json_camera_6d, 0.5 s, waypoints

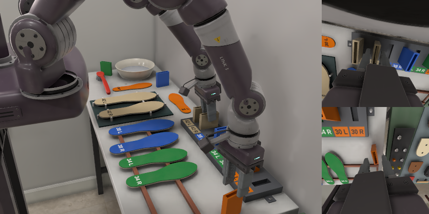R 175 182 742, 0 89 46, 50 40 -77, 38. L 168 27 1100, 16 84 52, 34 45 -83, 30. Base. Camera 598, 0 -89 -46
{"right": {"position": [0.175, 0.182, 0.742], "rotation": [0.866, -0.231, 0.443, 0.500, 0.397, -0.770], "gripper": 0.038}, "left": {"position": [0.168, 0.027, 1.100], "rotation": [0.927, -0.311, 0.211, 0.339, 0.447, -0.828], "gripper": 0.030}, "base": [0.000, 0.000, 0.000]}

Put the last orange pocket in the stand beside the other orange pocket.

{"right": {"position": [0.173, 0.211, 0.757], "rotation": [0.859, -0.233, 0.455, 0.512, 0.390, -0.765], "gripper": 0.038}, "left": {"position": [0.168, 0.000, 1.087], "rotation": [0.926, -0.312, 0.211, 0.339, 0.447, -0.828], "gripper": 0.030}, "base": [0.000, 0.000, 0.000]}
